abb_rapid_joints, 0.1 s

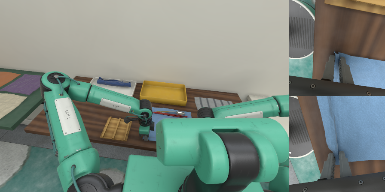R joints 118 36 -122 130 -81 60 0, 420 -119 14, 1 8 -100, 100 -7 0, 11. L joints 114 38 -119 127 -81 64 -11, 437 123 14, 0 -8 -100, 100 -6 0, 11. Torso joints 471. Base. Camera -68 113 698, 78 5 -62, 9 -100 4
T_ROB_R: MoveAbsJ [118.1,35.6,-122.5,129.8,-81.3,59.7,-0.3], vmax, fine, tool0;
T_ROB_R: g_MoveTo 11.2;
T_ROB_L: MoveAbsJ [114.1,37.6,-118.5,126.8,-81.2,63.7,-11.1], vmax, fine, tool0;
T_ROB_L: g_MoveTo 11.0;
Set_torso [470.5];
Set_base [0.0,0.0,0.0];

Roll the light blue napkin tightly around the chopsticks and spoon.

T_ROB_R: MoveAbsJ [117.7,35.6,-122.5,129.0,-81.2,59.7,-1.2], vmax, fine, tool0;
T_ROB_R: g_MoveTo 8.2;
T_ROB_L: MoveAbsJ [113.6,37.4,-118.6,125.9,-81.2,63.6,-11.9], vmax, fine, tool0;
T_ROB_L: g_MoveTo 8.1;
Set_base [0.1,-0.1,0.0];
